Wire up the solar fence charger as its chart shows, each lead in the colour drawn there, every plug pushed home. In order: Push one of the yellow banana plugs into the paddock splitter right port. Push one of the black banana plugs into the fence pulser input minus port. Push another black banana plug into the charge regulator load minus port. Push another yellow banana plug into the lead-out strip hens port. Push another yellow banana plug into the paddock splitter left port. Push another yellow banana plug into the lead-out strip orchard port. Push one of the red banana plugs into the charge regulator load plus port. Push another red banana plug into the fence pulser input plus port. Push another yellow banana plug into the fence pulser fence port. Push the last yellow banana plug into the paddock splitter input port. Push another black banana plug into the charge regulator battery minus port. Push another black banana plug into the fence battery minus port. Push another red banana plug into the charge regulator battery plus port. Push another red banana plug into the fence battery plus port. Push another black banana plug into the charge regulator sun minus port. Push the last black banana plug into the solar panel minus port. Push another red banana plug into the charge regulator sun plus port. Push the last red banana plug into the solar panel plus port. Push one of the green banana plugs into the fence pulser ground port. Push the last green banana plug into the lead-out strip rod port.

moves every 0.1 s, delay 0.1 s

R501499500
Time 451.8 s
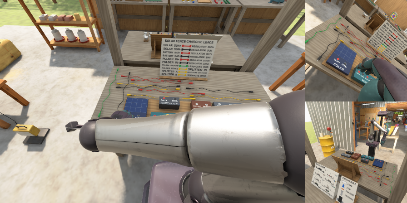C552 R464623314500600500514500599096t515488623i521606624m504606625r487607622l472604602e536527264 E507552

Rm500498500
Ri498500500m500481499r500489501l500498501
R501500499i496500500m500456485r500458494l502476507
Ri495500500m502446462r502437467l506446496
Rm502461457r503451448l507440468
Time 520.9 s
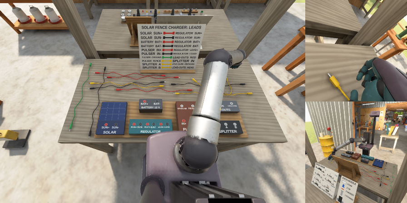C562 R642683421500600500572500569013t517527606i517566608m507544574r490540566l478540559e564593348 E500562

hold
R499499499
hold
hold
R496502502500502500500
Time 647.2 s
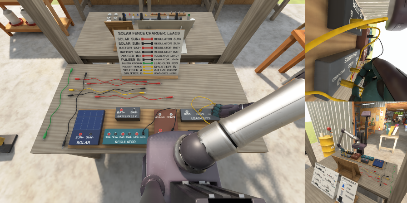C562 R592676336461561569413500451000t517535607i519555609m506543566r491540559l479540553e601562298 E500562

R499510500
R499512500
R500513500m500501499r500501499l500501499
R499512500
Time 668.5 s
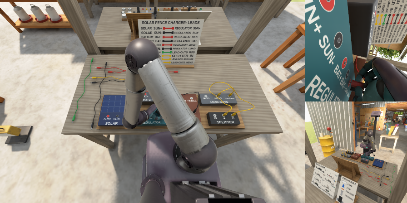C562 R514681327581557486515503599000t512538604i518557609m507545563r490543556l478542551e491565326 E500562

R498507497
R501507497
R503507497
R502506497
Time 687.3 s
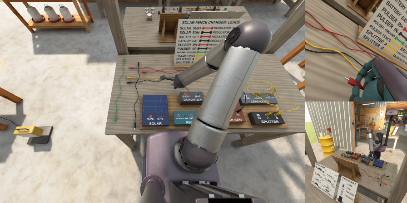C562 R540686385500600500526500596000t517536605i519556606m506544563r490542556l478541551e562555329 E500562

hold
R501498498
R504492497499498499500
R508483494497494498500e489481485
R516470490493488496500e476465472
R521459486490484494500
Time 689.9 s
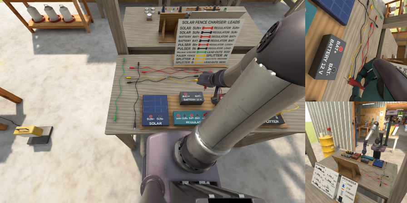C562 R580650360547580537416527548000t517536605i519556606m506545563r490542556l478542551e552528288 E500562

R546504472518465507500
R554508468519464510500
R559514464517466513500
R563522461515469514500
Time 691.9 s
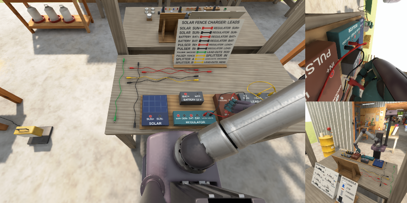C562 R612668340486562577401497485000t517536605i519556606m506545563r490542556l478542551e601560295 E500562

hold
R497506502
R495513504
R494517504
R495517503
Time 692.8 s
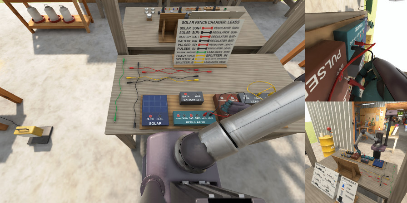C562 R611676341486562577401497485000t517536605i519556606m506545563r490542556l478542551e603565298 E500562

R499502499
hold
hold
Rt505522485r500501499
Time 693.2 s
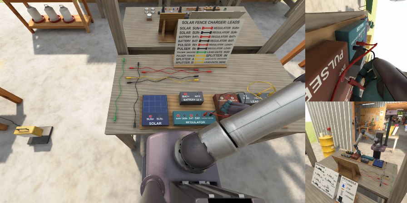C562 R611676341486562577401497485000t517536605i519557607m506545563r490542556l478542551e604566298 E500562

hold
R500500498
R501500497
R502500496
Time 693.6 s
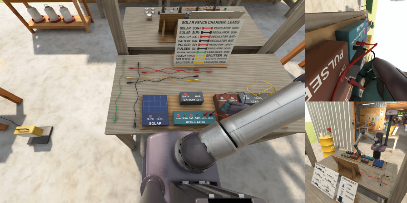C562 R611676341486562577401497484000t518536605i519556606m506545563r490543556l478542551e604566298 E500562

R503501495
R504501494
R504501494
R503500492
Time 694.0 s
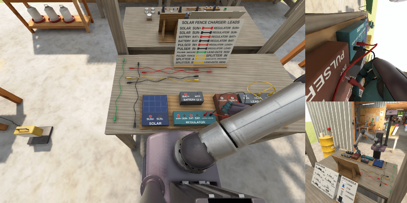C562 R612677340486562577401497485000t518536605i519556606m506545563r490543556l478542551e604566297 E500562

R501499490
R500499488
R500500487500500499500
R500502487
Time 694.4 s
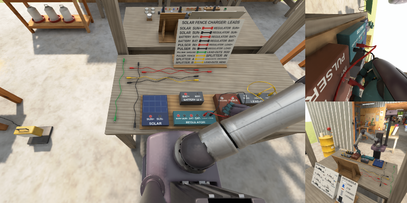C562 R613676338486561578401497484000t517537605i519557607m506545563r490543556l478542551e605566296 E500562

R501503487
hold
hold
Rt505523484i505477484
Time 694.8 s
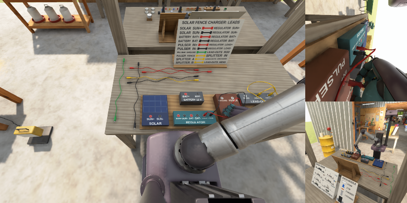C562 R612676335486561578401497484000t516537605i519557607m506545563r490543555l478542551e605566295 E500562

hold
hold
hold
R501501495t505524483i505476482
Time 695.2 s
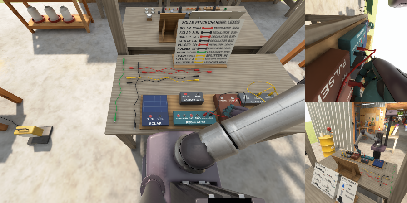C562 R612676335486561578401497484000t516537606i519557608m506545563r490543555l478542551e605566295 E500562

R502502494
R502503495
R502504498
R502506499
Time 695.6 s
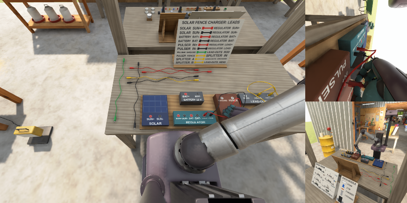C562 R613677334486561578401497484000t515537606i519557608m506545563r490543555l478542551e605566295 E500562

R502507500
R503509499
R503509499
R503510499
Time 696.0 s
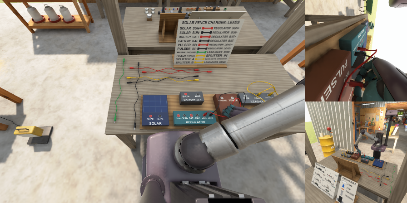C562 R613677335486561578401497484000t513538604i519557608m506545563r490543555l478542551e606567296 E500562

R503510499
hold
Rt509522486
R503508499
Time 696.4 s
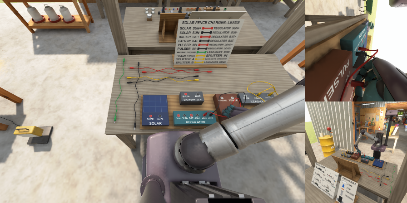C562 R613678335486561578401497484000t512539603i519558608m506545563r490543555l478542551e607568296 E500562

hold
hold
R501500500500500500500
hold
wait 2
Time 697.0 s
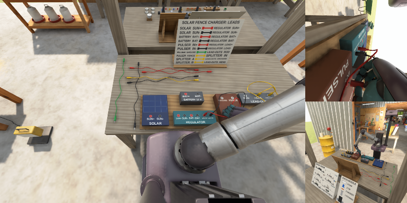C562 R613678335485562577401496484000t513538604i519557608m506545563r490543555l478542551e606567296 E500562

R500500500500500500500
hold
hold
R500500499
hold
R499500500500500500500
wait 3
Rt508522487i505477483r500500501
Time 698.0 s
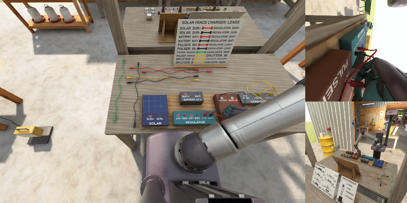C562 R613677335485561577401495484000t513538604i519557608m506545563r490543555l478542551e606568296 E500562

Rt506513494i502486491m500500504r500498502l501499502
Rt505499500i500500497m500499506r500498506l501498505
Rt504492503i499507499m500498509r500499509
Rt504491504i498508500m500498506r500499508l500499503
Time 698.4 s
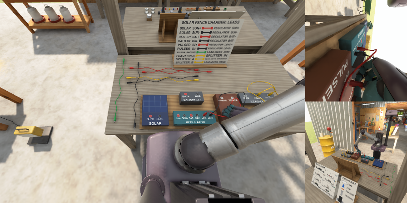C562 R613678335485562577401495484002t516534606i519560607m506543568r490540561l479540555e606568296 E500562

R499500500t502492503i498507501m500499505r500500506l500500502
Rt500498499i499502500m500501504r500500504l500500502
Rm500501505
R499499501500500499500i500499500m500501505l500500502
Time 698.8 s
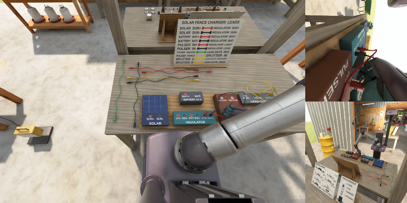C562 R613677335485561577401495484011t517528607i517565607m507542572r490540567l479540558e606568296 E500562

R499498500500500498500m499502505
R499495500t500501500m499503505
R498490500
R497485500r500500499
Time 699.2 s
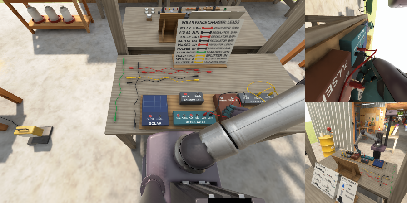C562 R613676334486562577401497484011t517529606i517565608m506544576r490540568l478540559e605566295 E500562

R496485500
R497488499r500500498
Rm500500498r500500499
hold
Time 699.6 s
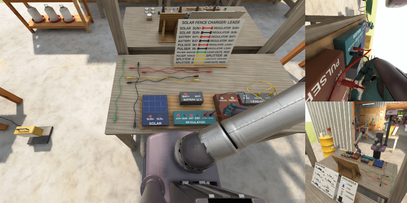C562 R612672334486562577401497484011t517530606i517565608m506545577r490540566l478540559e603563295 E500562

Rm500499498
hold
Rm500499499
Rt500503500i500496500
Rt500505500i500495500
Ri501495500
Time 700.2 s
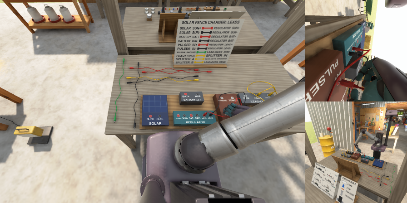C562 R612672334486562577401497484007t517531606i518563608m506543574r490540566l478540559e603563295 E500562

Ri501495500
Ri501495500
Rt500501500i500495500
Rt500502500i500495500
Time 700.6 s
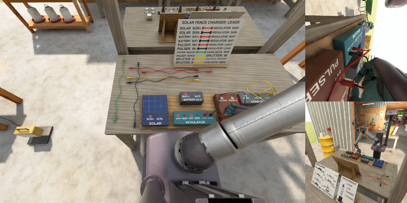C562 R612672334486562577401497484001t517535606i519557608m506543574r490540566l478540559e603563295 E500562

Rt500501500i500497500
Rt501507496i501493495m500500499r500500499
Rt503516489i504485488m500500497r500500497l501500498
Rt504524482i506478481m500500497
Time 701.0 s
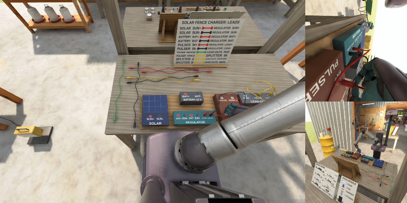C562 R612672334486562577401497484000t517535607i518555609m506543573r490540566l478540559e603563295 E500562

Rm500500497r500500497l501500497
Rt503525483i506476480m500500497r500500497
Rm500500497r500500497l500500498
Ri506475479m500500497r500500497l500500498
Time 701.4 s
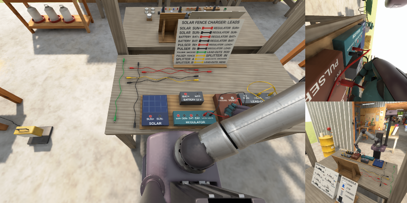C562 R612672334486562577401497484000t518536606i518556610m506543569r490540562l479540556e603563295 E500562

R499502500
R500504500i507475478m500500497r500501497l500501498
R500507500
R501510500t503523484m500500497r500501498l500501498
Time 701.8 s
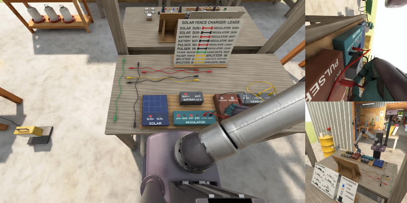C562 R613672334486562577401497484000t518536606i518556610m506543566r490540559l479540553e603563295 E500562

R501512500
R502513500t504523484i506475479m500501498r499501499l500501498
hold
R501509501
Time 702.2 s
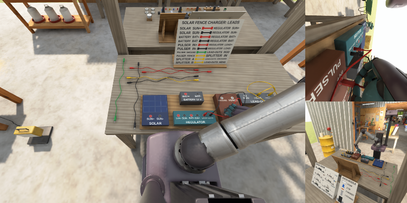C562 R613674334486562577401497484000t517538604i518557610m506544563r490541557l478542551e604565296 E500562

Rt504522487m500501500r500501499
hold
hold
R500505501t502514493i504482488
R500504502t501502499i501496498
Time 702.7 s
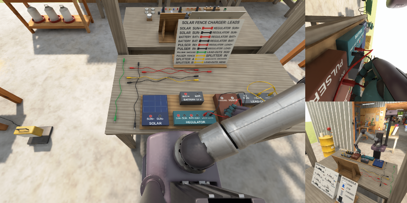C562 R614674334485562577401497484000t517538604i518558610m506545563r490542556l478542551e604565296 E500562

R500502502t500498500i500501500
R500501502t500496500i500504500
R500500502t500492502i499510500m500499502r500499502l500499501
R499499501t500488503i499512498m500499505l501497503
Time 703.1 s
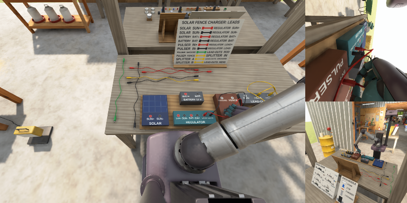C562 R613675335486562577401497484005t517534604i518563610m506545563r490542556l478542551e604565296 E500562

R499498500t500493502i499507498m500500506r500499506l500499504
Ri500501498m500500506r500499504l500499503
Ri500498499m500500505l501499505
Ri500498500m500499505r500500502l501499504
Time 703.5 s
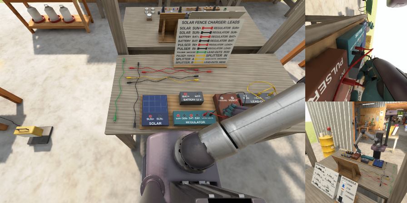C562 R613674335486562577401497484015t517527606i517568608m506544571r490540562l478539556e604565296 E500562

Rr500500502l501500504
Rm500500503r500500502l500500502
Rr500500502
R499496497t500498501i500501500m500500502r500500502
R500491491r500500502
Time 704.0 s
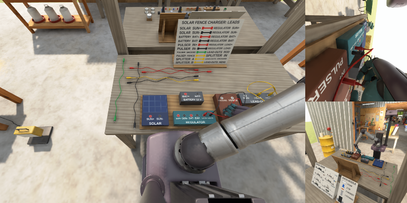C562 R613674335486562577401497484014t517526606i517568608m506543575r490540565l479539559e604565295 E500562

R500481486
R501469485
R495457490500503498500m500500499
R485447499498507496500
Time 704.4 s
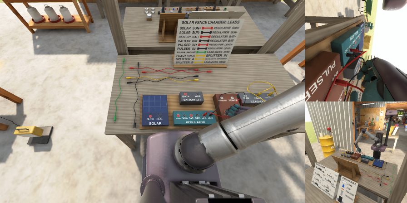C562 R614665331487562577401497485016t517525607i517569608m506543575r490540566l479539559e600558293 E500562

R467449511497511494500e445445489
R447463522495514493500e437446491
R432479531494516492500
R424490535493519492500
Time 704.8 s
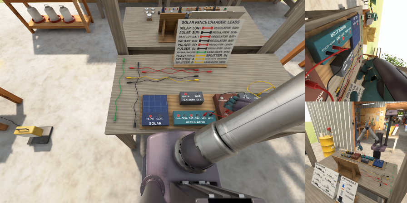C562 R600652337504566575400505500016t517525607i517569608m506543575r490540566l479539559e580539290 E500562

R421495537491521492500
R420497537490525492500
R421498536488527492500
R423498535486530493500
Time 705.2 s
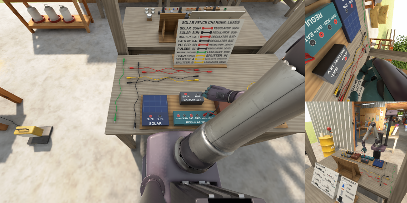C562 R575651350530573562405516526016t517525607i517569608m506543575r490540566l479539559e556529286 E500562

R429498532486531495500
R436498530487530497500
R443499527489528499500
R450499524490526501500
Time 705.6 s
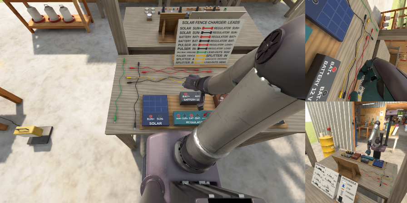C562 R554650361551578535420527554016t517525607i517569608m506543575r490540566l479539559e544526284 E500562

R456499521491524502500
R458498521492523503500
R452498526492528505500
R443498532492535508500
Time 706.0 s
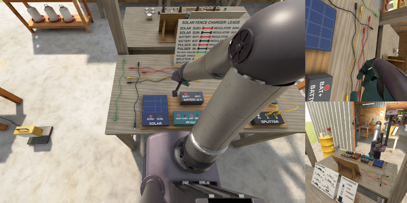C562 R539651368555583511438532572016t517525607i517569608m506543575r490540566l479539559e537527291 E500562

R435498536493540511500e471515539
R432498536496541513500
R431498536500541514500
R431498535503541515500
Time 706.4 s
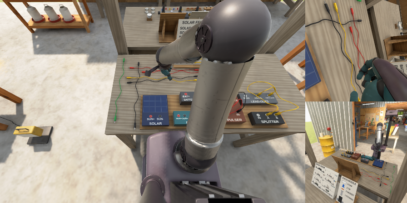C562 R516650379541589482473531591016t517525607i517569608m506543575r490540566l479539559e527533304 E500562

R431499535507539515500
R430500535510537514500
R430502534512534511500
R429506534512531509500
